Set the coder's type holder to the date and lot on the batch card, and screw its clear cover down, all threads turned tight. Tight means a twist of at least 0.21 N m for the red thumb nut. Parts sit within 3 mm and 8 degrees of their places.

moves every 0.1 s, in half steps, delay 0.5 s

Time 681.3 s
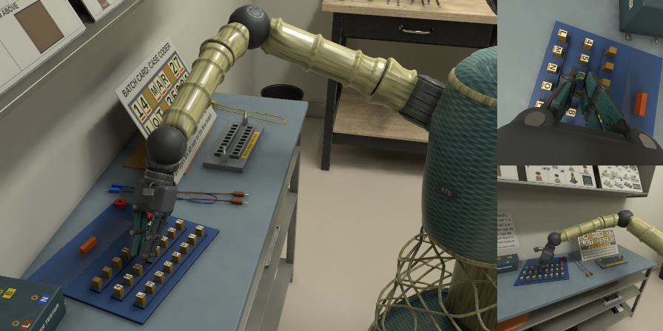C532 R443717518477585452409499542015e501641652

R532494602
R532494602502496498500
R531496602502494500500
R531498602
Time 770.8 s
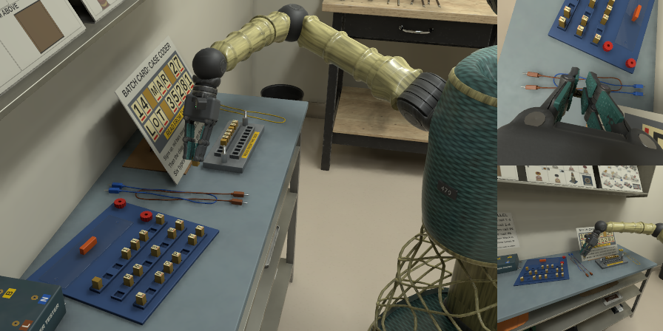C532 R468706600484584449404500529015e537670732

R530520586502498500500
R524530572
R516538548
R508544524
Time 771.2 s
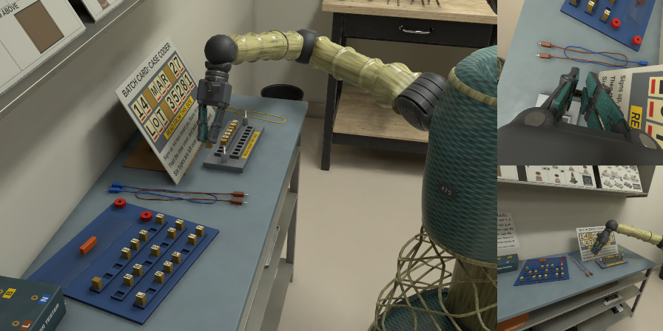C532 R475705621486584448404500526015e550695742

R504536508
R502522502
R502508500
hold
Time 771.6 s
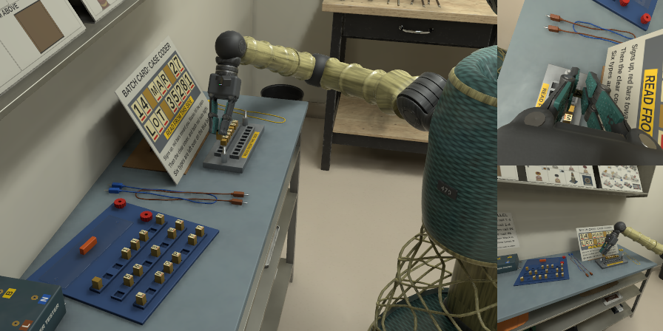C532 R480712637486584448403500525015e561715746

hold
hold
hold
hold
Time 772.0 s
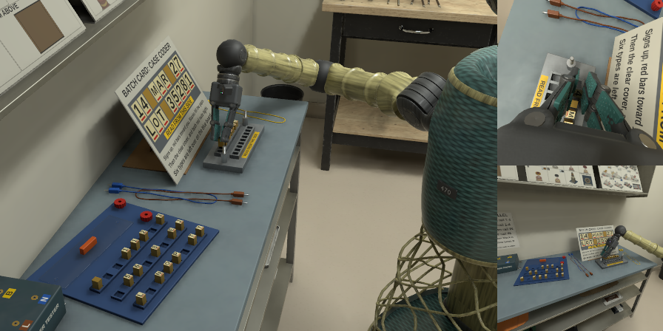C532 R480717638486585449403500525015e564718746

hold
hold
hold
R500502498500498500500
